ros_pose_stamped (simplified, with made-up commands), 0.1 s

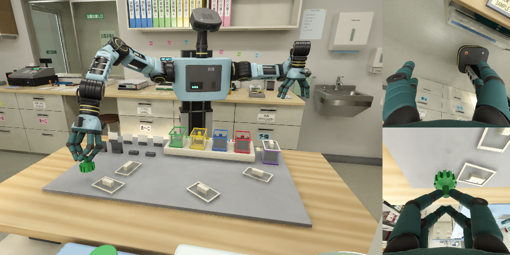R 614 -502 956, 41 -16 -90, 36 93 0, 8, tips 18 -13 130, 19 12 131, -19 5 131, -19 -6 130. L 302 420 1065, 0 0 -100, 0 -100 0, 112, tips 19 66 131, 19 -66 131, -19 -66 131, -19 66 131. Base. Camera 1290 -266 1281, -93 16 -34, 17 99 0
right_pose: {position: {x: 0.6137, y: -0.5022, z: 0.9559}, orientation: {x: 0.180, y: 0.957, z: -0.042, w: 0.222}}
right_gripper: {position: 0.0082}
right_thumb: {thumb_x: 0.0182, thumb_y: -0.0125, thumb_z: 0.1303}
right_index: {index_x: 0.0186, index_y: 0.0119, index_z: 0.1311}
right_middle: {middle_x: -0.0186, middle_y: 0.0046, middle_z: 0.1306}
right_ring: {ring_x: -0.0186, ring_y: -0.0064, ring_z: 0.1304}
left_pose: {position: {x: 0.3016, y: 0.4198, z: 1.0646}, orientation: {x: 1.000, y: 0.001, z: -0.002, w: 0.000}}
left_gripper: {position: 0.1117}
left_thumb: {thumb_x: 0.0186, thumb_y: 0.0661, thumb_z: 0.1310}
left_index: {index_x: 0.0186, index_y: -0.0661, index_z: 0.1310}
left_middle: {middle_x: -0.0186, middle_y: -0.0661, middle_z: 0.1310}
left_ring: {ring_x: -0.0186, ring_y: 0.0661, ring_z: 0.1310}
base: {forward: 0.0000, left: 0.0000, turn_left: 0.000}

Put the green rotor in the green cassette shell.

right_pose: {position: {x: 0.5759, y: -0.4425, z: 1.0057}, orientation: {x: -0.002, y: 0.975, z: 0.000, w: 0.221}}
right_gripper: {position: 0.0000}
right_thumb: {thumb_x: 0.0182, thumb_y: -0.0027, thumb_z: 0.1266}
right_index: {index_x: 0.0186, index_y: -0.0052, index_z: 0.1230}
right_middle: {middle_x: -0.0186, middle_y: -0.0098, middle_z: 0.1230}
right_ring: {ring_x: -0.0186, ring_y: 0.0078, ring_z: 0.1234}
left_pose: {position: {x: 0.3010, y: 0.4198, z: 1.0648}, orientation: {x: 1.000, y: 0.001, z: -0.001, w: 0.000}}
base: {forward: 0.0001, left: 0.0002, turn_left: 0.000}
